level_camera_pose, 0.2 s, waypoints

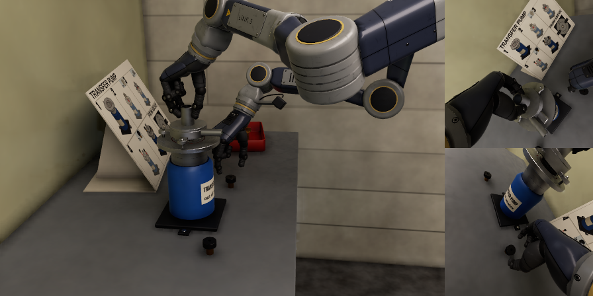R 10 476 1080, 0 100 0, -81 0 -59, 35, tips 15 12 125, 15 82 126, 6 43 74, -10 40 66, -22 39 59. L -82 288 945, 1 100 -2, 86 -2 -51, 19, tips 15 -28 124, 24 -62 125, 6 -62 125, -10 -43 55, -22 -42 50. Base. Camera 538, -1 37 93, 100 2 0
R503619520500600500419500441035t500500500i500500500m500500500r500500500l500500500 L480572486501600498586498449019t500500500i500500500m500500500r500500500l500500500 B500500500

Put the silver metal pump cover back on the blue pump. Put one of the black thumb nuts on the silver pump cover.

R503619520500600500419500441036 L480573486501600498586498449005t503477493i498512495m500511495
